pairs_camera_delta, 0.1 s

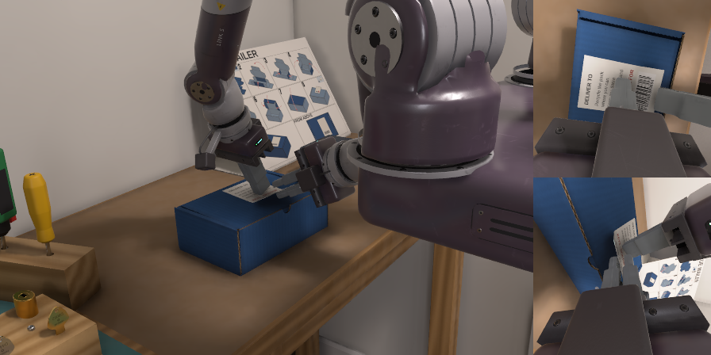R 30 16 950, -62 25 74, -37 -93 0, 9. L -12 12 991, 34 73 60, 73 20 -65, 0. Base. Camera 1300, -5 -94 -35

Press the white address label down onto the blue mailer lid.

R: position x=+11 y=-7 z=-8 rotation rx=-4.4 ry=+1.8 rz=-4.3 grip=+1 | L: position x=+0 y=-1 z=-1 rotation rx=-0.3 ry=+0.0 rz=-0.1 | base forward=+0 left=+0 turn_left=+0.0
